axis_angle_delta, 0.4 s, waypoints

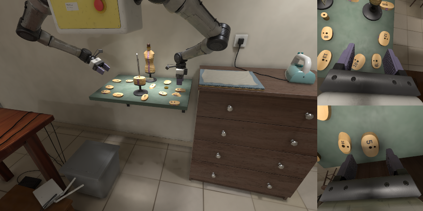R 439 -280 897, 0 0 -100, 100 0 0, 68. L 353 268 979, 0 -79 -61, -100 0 0, 66. Base. Camera -642 -407 1340, 83 23 -51, 25 -97 -3

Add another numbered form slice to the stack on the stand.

right position: 0.0 -0.3 -1.9; rotation: -0.62 -0.54 0.58 0.1
left position: 0.0 0.0 0.0
base: 0.0 0.0 0.0
